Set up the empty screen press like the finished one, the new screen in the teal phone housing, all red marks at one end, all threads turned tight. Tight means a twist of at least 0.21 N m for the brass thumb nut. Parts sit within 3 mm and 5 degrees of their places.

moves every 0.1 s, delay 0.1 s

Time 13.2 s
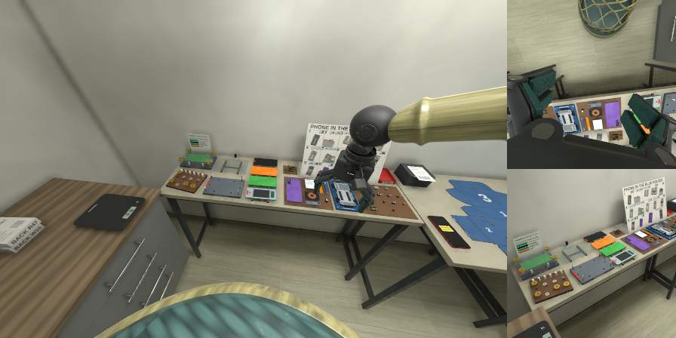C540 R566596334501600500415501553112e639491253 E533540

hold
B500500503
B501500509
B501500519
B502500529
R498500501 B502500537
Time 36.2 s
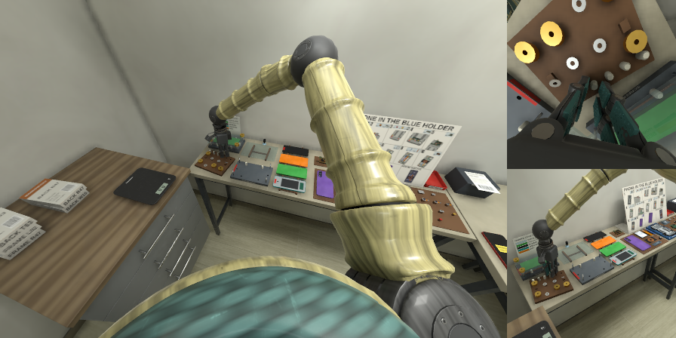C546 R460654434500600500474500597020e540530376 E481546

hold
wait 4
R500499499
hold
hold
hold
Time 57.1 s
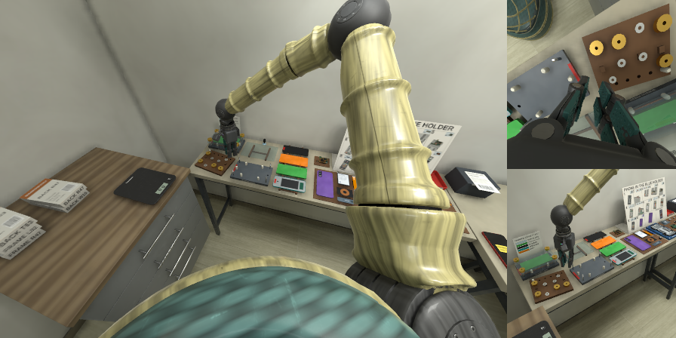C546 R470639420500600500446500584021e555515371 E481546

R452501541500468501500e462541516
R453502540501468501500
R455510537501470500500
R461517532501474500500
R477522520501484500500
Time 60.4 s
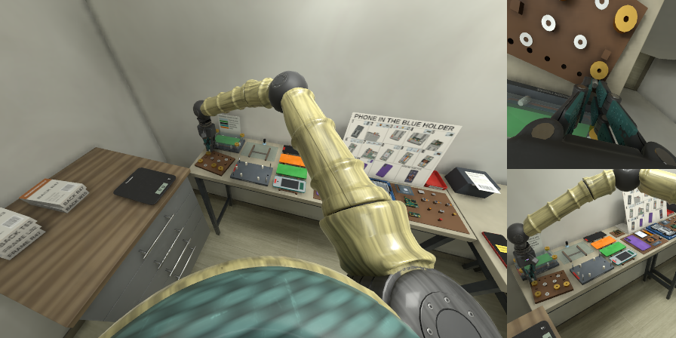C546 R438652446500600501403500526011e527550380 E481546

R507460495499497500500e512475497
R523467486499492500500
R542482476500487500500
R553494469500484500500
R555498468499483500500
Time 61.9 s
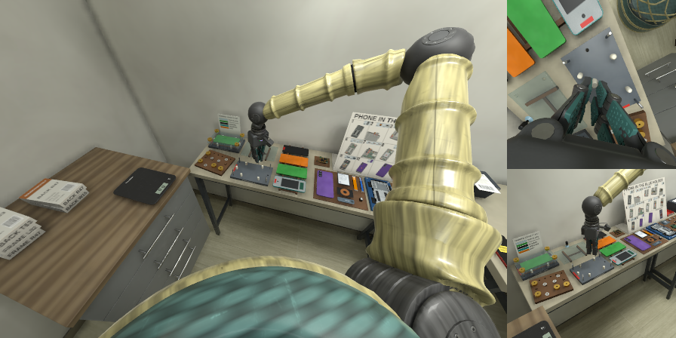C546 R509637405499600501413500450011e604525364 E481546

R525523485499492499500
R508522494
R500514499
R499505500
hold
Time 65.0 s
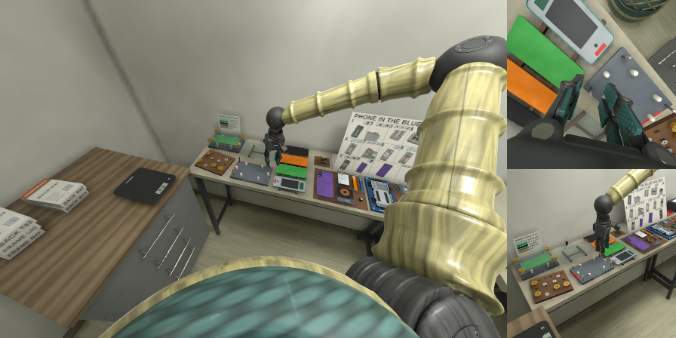C546 R526641405500600500401500487037e619527357 E481546

R522500514500538500500e506495494
R521499513500538500506
R522499514500538499500
R522500514500538499506
R522500514501538500500
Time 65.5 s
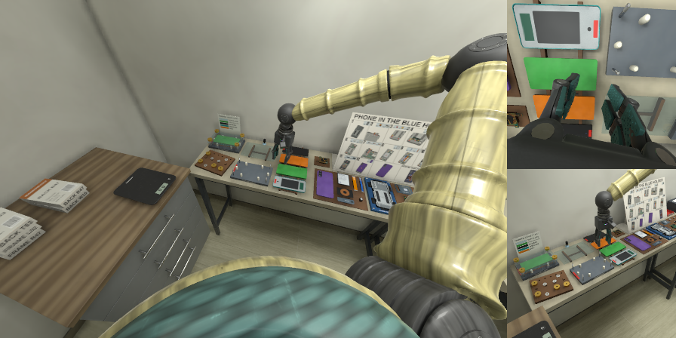C546 R538641413500600500417500555055e623526354 E481546

R522500513501537500506
R522499513500537500500
R522499514500538500506
R521499514500538499500
R522500514500537499506e499493497
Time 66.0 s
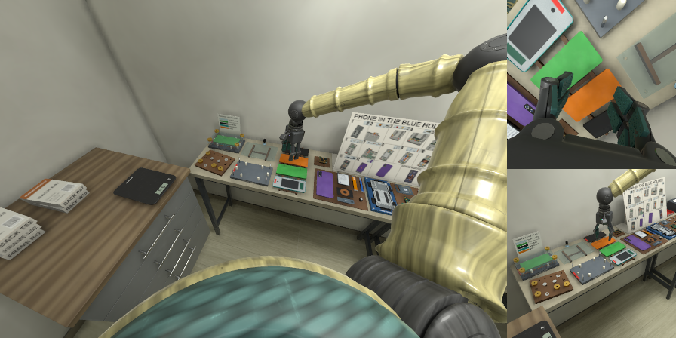C546 R550641421500600500473500596071e626525351 E481546

R521504513500536500500
R519509512501533500500
R512516507500521499500
R504519502
R500514500500501500500
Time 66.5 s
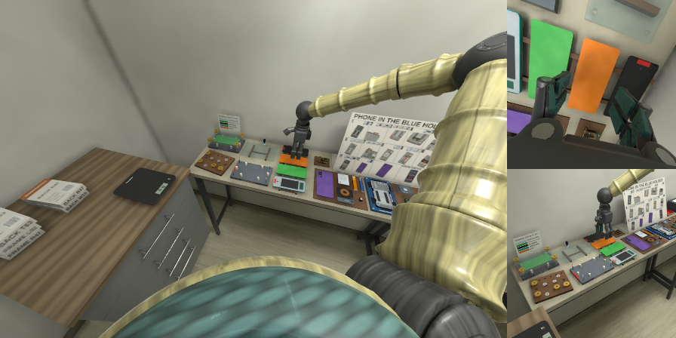C546 R559646427500600499526501597077e625524351 E481546

R499504499501500500500
hold
hold
hold
hold
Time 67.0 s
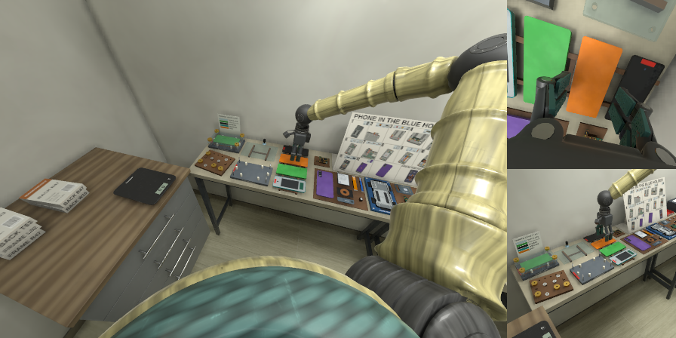C546 R559649427500600500526500597077e625525352 E481546

R498489498500499500500
R492481494500498500482
R475483482500493500500
R459492470500487500464
R449499463500484500500
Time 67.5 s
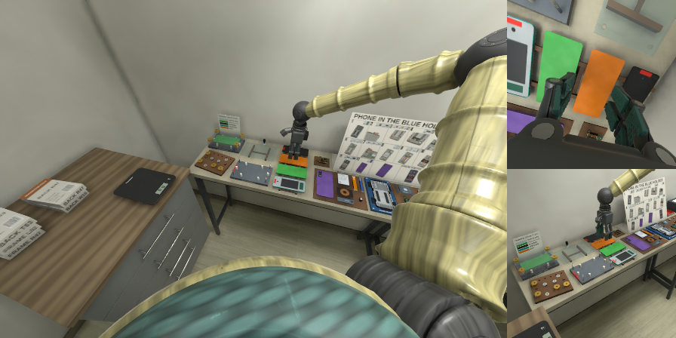C546 R552643421500600500518500598051e625522351 E481546

R447501461500484500482e475486510
R447502459499484500500e470486512
R447502459499483500479
R448502461500483501500
R451503464500485501489
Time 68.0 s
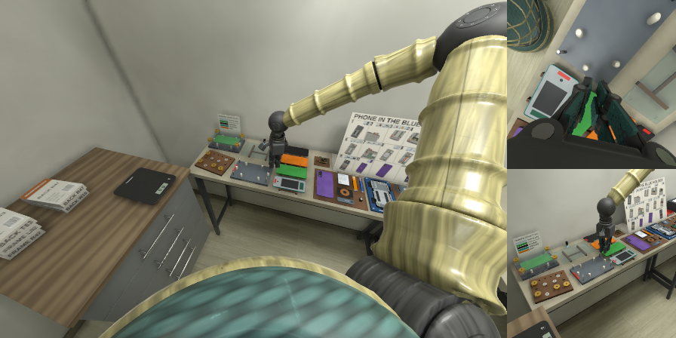C546 R525644400501600500488500599006e611515356 E481546

R464506473499489501500
R478509483499493501500
R491507493
hold
hold
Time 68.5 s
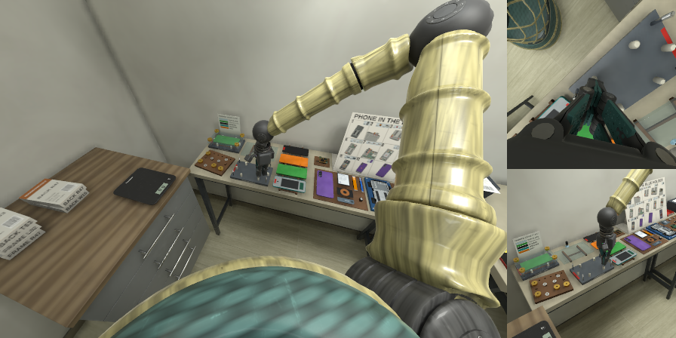C546 R511647390500600500473500596000e599514361 E481546

R499499500500500500500
R499501500
R500506500
R500510500
R500510500
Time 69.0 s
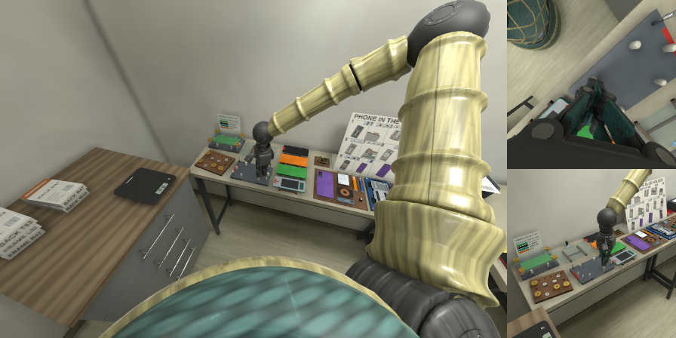C546 R511649390500600500473500596000e599515361 E481546

R500508500
R500507500
R500506500
hold
R500506500
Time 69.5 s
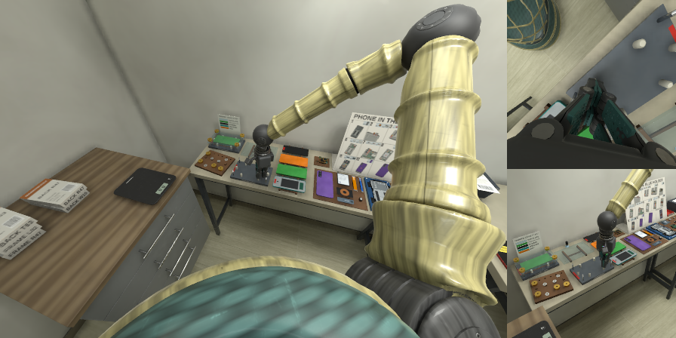C546 R511652390500600500473499596000e598516363 E481546

hold
hold
R500501500
R500495500
R502485502500501499500
R507478505500502500519
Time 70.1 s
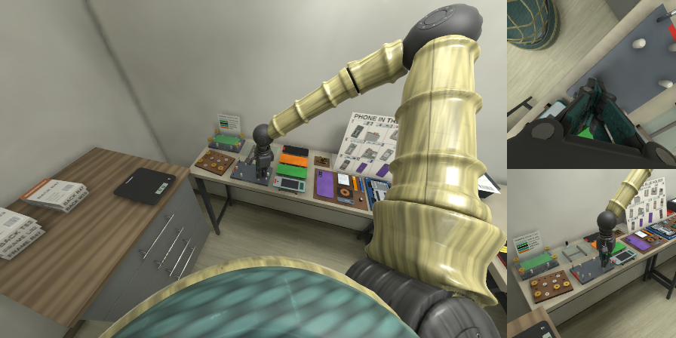C546 R511651390500600500473500596000e598516362 E481546

R523481517500507500500
R541490531500513500538
R552497539500516500500
R554500540500517499518
R554500540500517499500e525509489
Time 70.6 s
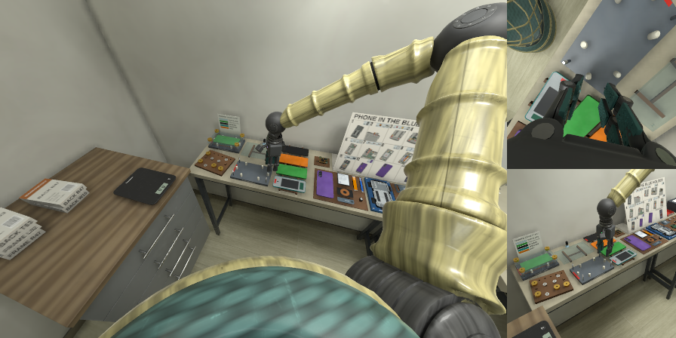C546 R526644402499600500490500599038e612516356 E481546

R553499540501517499524
R553501539501517499500
R549503537500516499509
R533510526500511499500
R516516513501505499500
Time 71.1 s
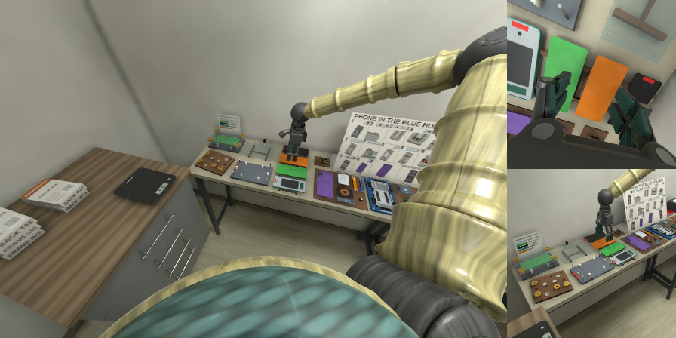C546 R554644423500600500521501598077e624523351 E481546

R505512504501502499500
hold
hold
hold
hold
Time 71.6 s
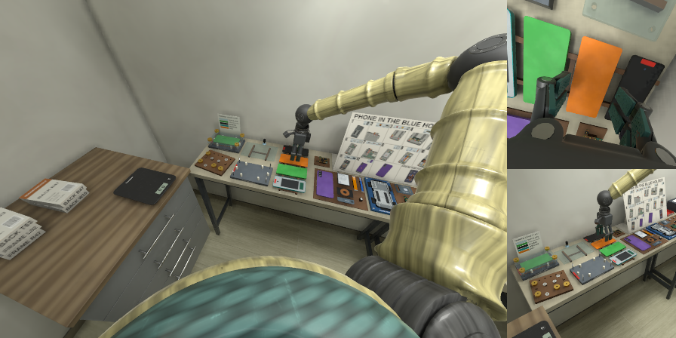C546 R559649427500600500526500597077e625525352 E481546

hold
R498499499
hold
hold
hold
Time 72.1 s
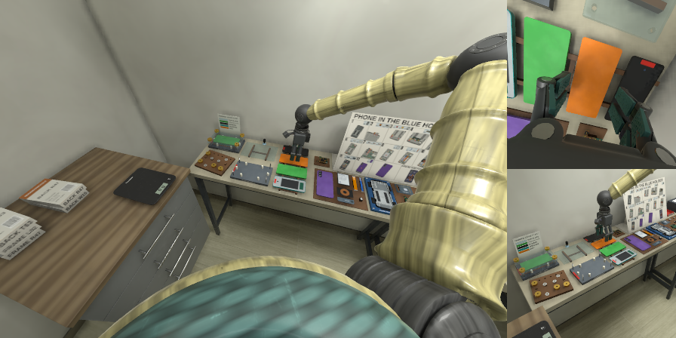C546 R558649427500600500526500597077e625525352 E481546

R499501500
R498503499
R497504499
R497505499
R498505499
R499505499
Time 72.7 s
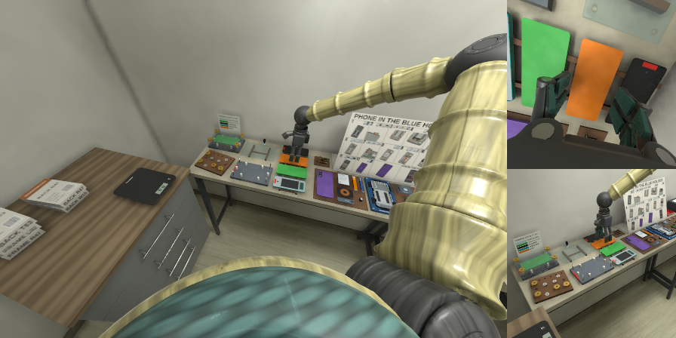C546 R558651427500600500526500597077e624526353 E481546

R499505499
R499505499
R499505499
R500505500
R500505500
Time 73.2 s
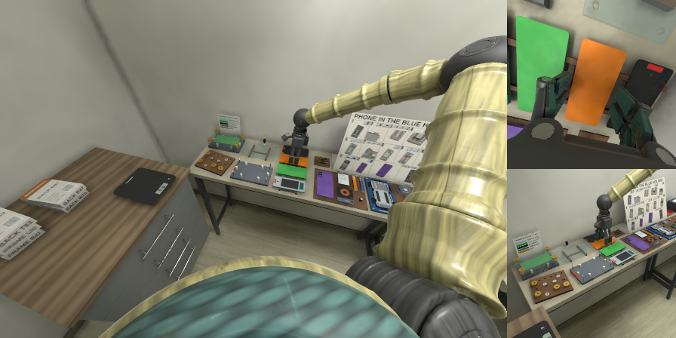C546 R557654426500600500526500597077e623527354 E481546

R500505500
R499505500
R499505499
R500504499
R500503499
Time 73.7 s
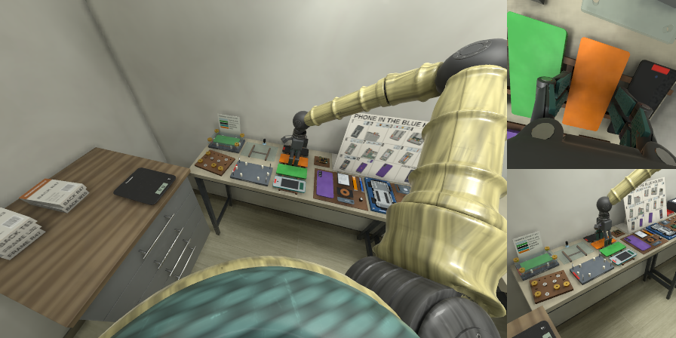C546 R557657426500600500526500597077e622528355 E481546

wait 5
R500499500
hold
hold
R500499499500500500486
hold
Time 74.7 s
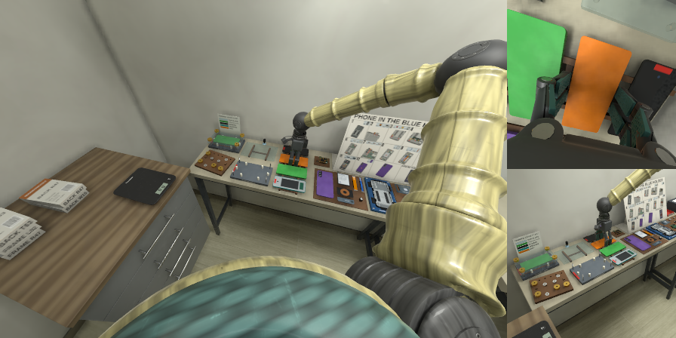C546 R557657426500600500526500597077e622529356 E481546

hold
hold
hold
hold
R499489500
R497477499
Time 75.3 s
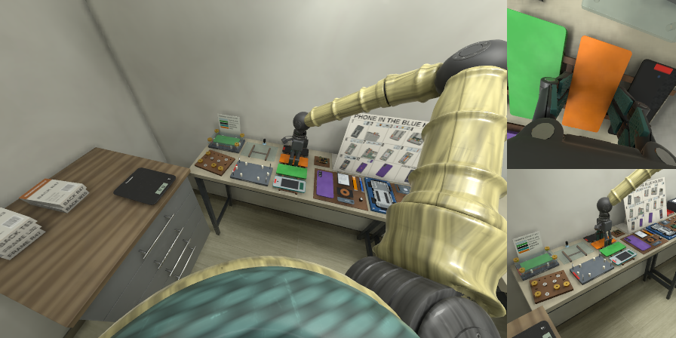C546 R558657426500600500526500597072e622529355 E481546

R488465495
R476461490e494477493
R458473484e480477502
R444489478e468481511
R439500476e462485515
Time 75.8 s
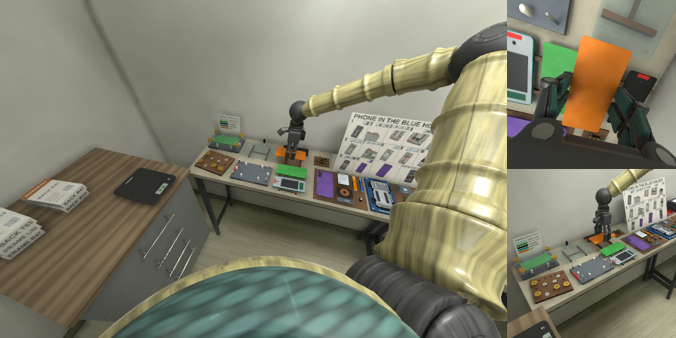C546 R547642422500600500526500597072e620520353 E481546

R438500475500500501500e460487515
R438500474e459488515
R439500475e456489515
R439502476e455492514
R445505478e457496513
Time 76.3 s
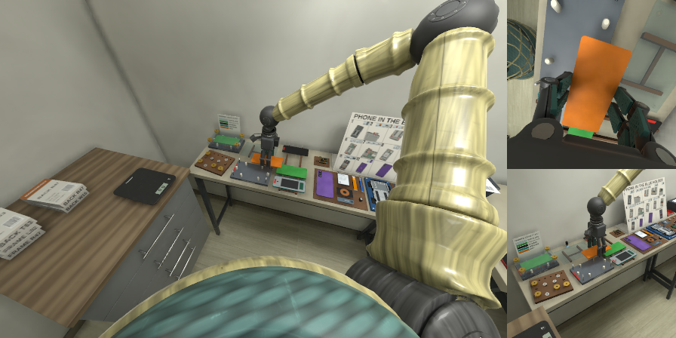C546 R515643409501600501526499597072e597512361 E481546

R465513485e469502511
R484518493e483507509
R497514498e495507505
R500505500e500503502
Re501500500
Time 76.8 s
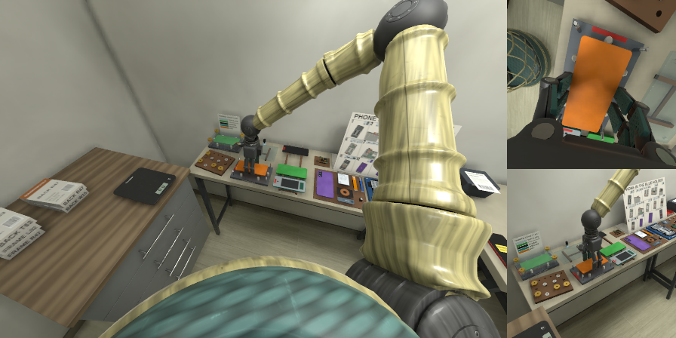C546 R500649402500600500526500597072e582513366 E481546

hold
R500500500
R500505501
R501511500
R500513500
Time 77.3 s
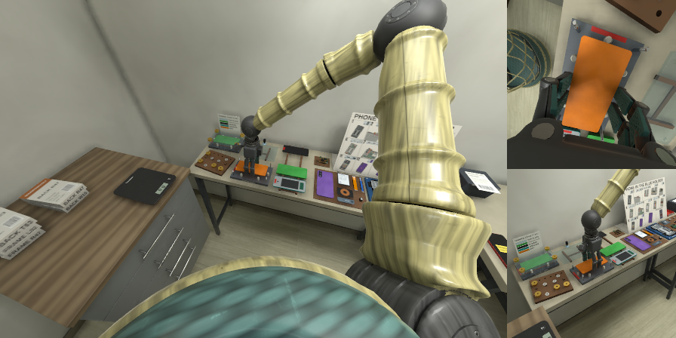C546 R500649402500600500526500597072e582513366 E481546

R500511500
R500509500
R500508499
R499505499
hold
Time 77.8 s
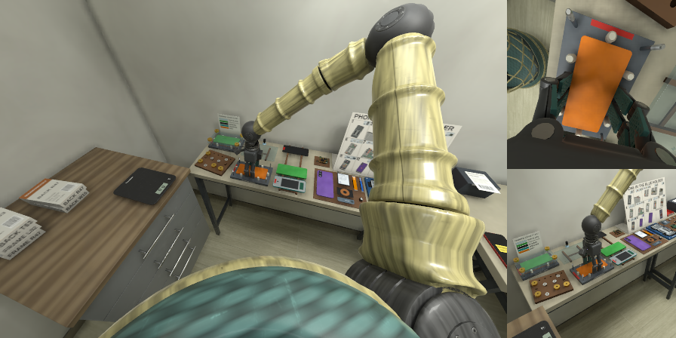C546 R500655402500600500526500597072e580516368 E481546

hold
R500501500500500501500
hold
hold
R500500500
R500499500500500501510
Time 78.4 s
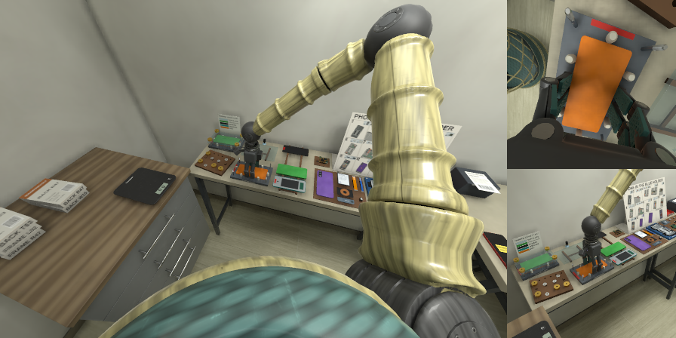C546 R500656402500600500526500597072e580516369 E481546

R500499500500500500508
hold
hold
R499498499
R500490499
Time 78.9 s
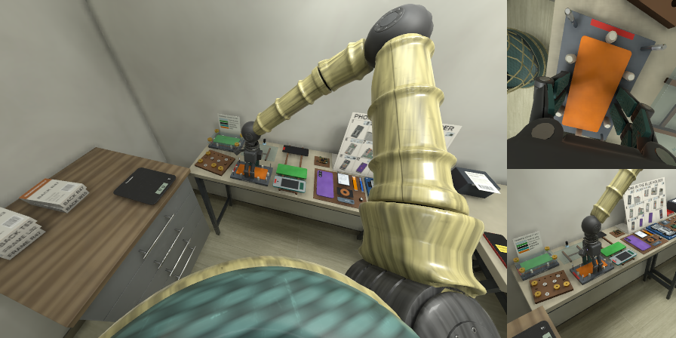C546 R500655402500600500526500597080e580516368 E481546

R503481499
R515474494
R531473487e535482479
R546482481500499500500e545485475
R555494477e550492474
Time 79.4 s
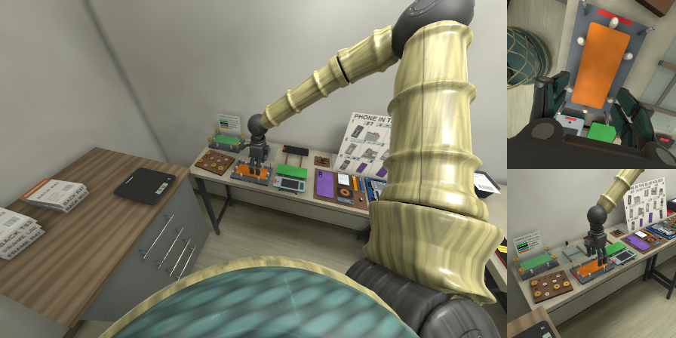C546 R509645399500600501526499597080e589511363 E481546

R557500476e552497473
R557500477499499500497e553500471
R557501476e552502469
R552503478500499499500e547505470
R536508485
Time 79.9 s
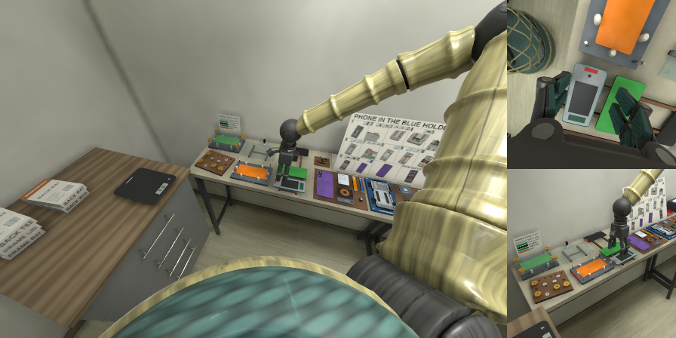C546 R539645386499600500524500597077e618509347 E481546

R519513492
R507510498
hold
R500499499
hold
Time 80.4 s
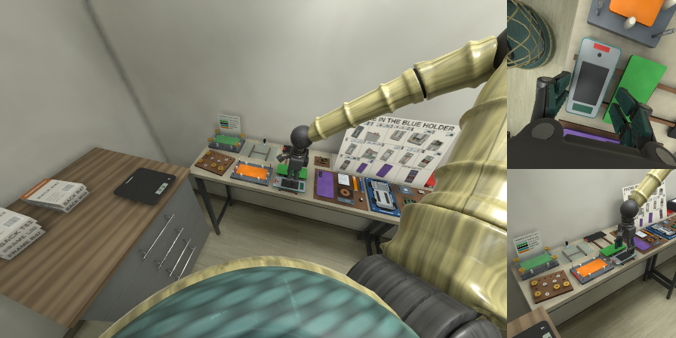C546 R547649383499600500524500597077e627512342 E481546

R499502500
R497510499
R496519498
R497521498
R498516499
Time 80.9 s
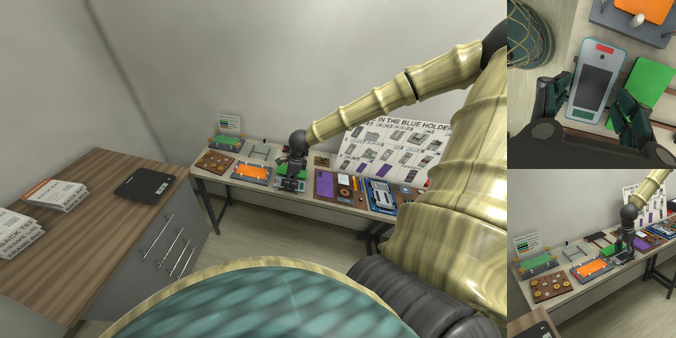C546 R546654383500600500524500597077e624513345 E481546

R500509499500500500500
hold
hold
R499499500500500500486
hold
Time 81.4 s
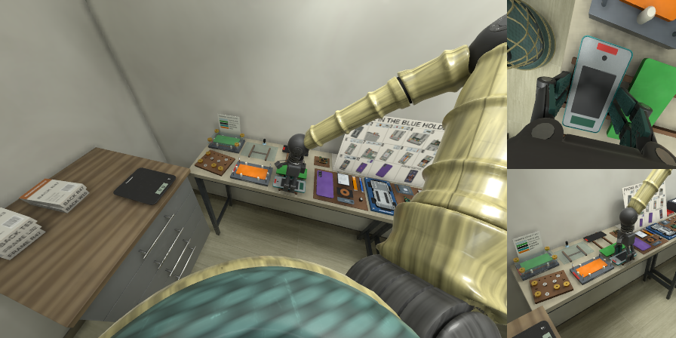C546 R546657383500600500524500597077e623515348 E481546

hold
hold
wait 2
R500488500
R498476501
R488465505
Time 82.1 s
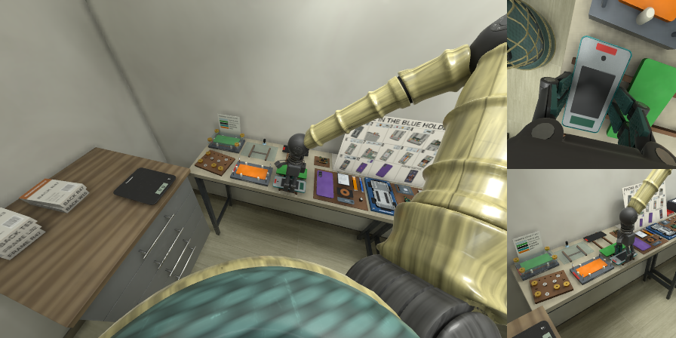C546 R546656383500600500524500597072e623514347 E481546

R474462510
R457475518500501499500
R444492524
R438500527
R438501526500501501500
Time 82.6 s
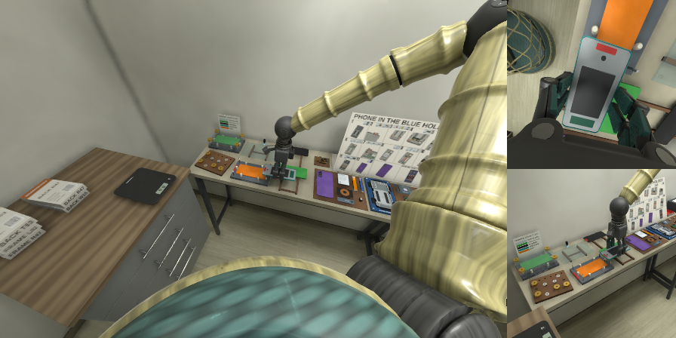C546 R529642390501600500525500597072e611507351 E481546

R440502524
R445506523
R463514516
R483519507
R497514502e491505505
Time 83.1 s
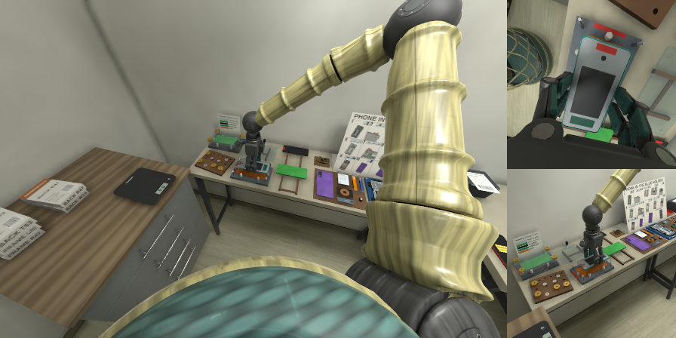C546 R501645402501600499526500597072e585511365 E481546

R500505500
R500500499
R500499499
hold
hold
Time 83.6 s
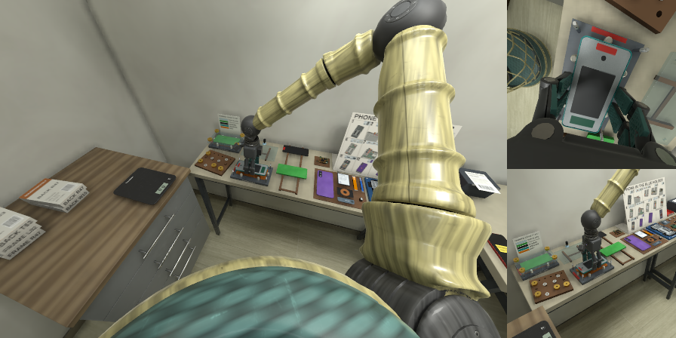C546 R500649402500600500526500597072e582513366 E481546

hold
R500499500
R501499500
hold
hold
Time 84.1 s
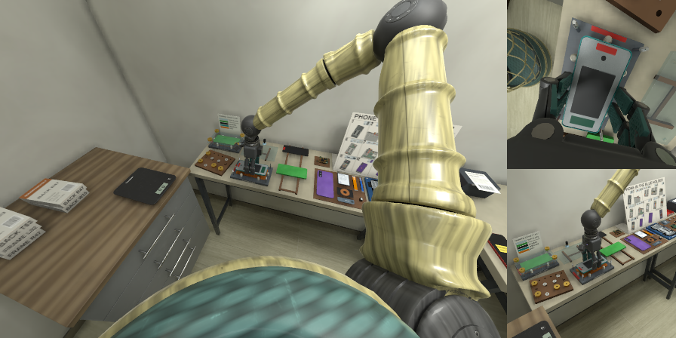C546 R500649402500600500526500597072e582513366 E481546

hold
R499505499500501500500
R500510499
R500511500
R500509500
